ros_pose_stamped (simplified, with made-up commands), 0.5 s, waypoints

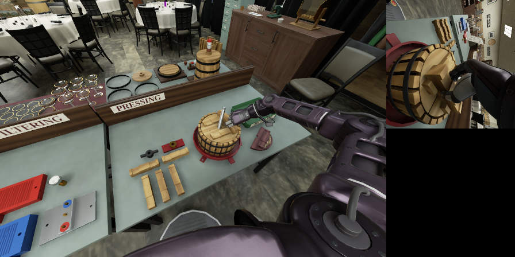R 491 -312 946, 50 11 -86, -19 98 1, 26, tips 13 19 104, 19 58 105, 5 58 105, -9 35 47, -18 35 42. Base. Head -14 52. Camera 124 -22 1447, 60 -15 -78, -25 -97 0
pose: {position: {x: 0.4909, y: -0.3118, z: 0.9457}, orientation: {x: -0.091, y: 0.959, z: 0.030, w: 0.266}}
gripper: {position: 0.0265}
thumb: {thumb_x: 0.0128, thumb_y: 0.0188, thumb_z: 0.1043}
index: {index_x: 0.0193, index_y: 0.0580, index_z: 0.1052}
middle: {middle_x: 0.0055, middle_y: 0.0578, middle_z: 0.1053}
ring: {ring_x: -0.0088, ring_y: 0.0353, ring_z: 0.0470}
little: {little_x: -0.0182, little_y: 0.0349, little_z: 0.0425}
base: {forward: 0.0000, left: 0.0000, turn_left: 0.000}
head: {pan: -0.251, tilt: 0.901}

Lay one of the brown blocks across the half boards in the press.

pose: {position: {x: 0.4907, y: -0.3114, z: 0.9459}, orientation: {x: -0.093, y: 0.961, z: 0.026, w: 0.259}}
gripper: {position: 0.0308}
thumb: {thumb_x: 0.0126, thumb_y: 0.0151, thumb_z: 0.1045}
index: {index_x: 0.0195, index_y: 0.0612, index_z: 0.1053}
middle: {middle_x: 0.0052, middle_y: 0.0609, middle_z: 0.1055}
ring: {ring_x: -0.0089, ring_y: 0.0355, ring_z: 0.0469}
little: {little_x: -0.0179, little_y: 0.0349, little_z: 0.0424}
